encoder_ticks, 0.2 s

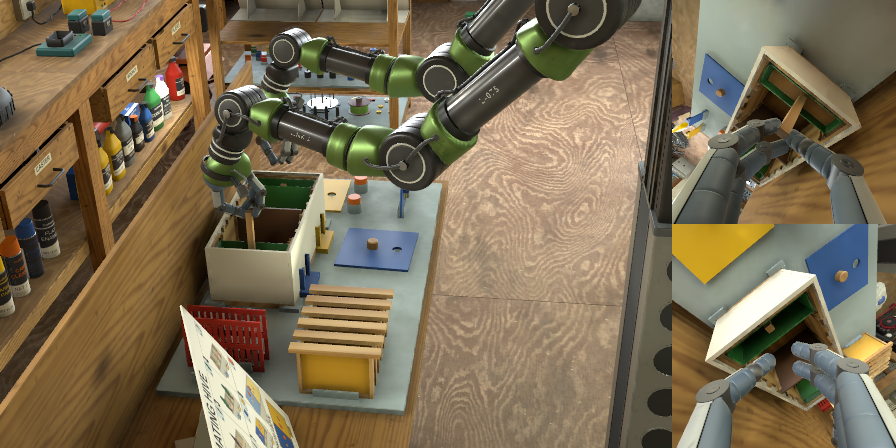R joints 15 31 68 9 -74 -160, 662 -308 194, -14 41 -90, -84 43 32, 17, tips 0 -18 146, 12 17 147, -12 16 146. L joints -21 36 62 -10 -76 -124, 667 -39 211, -16 -35 -92, 84 45 -31, 0, tips 0 10 144, 12 -11 147, -12 -1 143. Torso joints 825. Base. Camera 196 1521 1089, 16 -85 -49, -99 -16 -4
2218,2398,2825,2148,1202,231,17,0,-18,146,12,17,147,-12,16,146,1811,2462,2756,1935,1187,640,0,0,10,144,12,-11,147,-12,-1,143,825,0,0,2048

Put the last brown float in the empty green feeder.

2218,2398,2825,2148,1202,231,17,0,-18,145,12,17,147,-12,16,146,1821,2455,2736,1953,1222,632,0,0,2,141,12,4,141,-12,0,143,825,0,0,2048
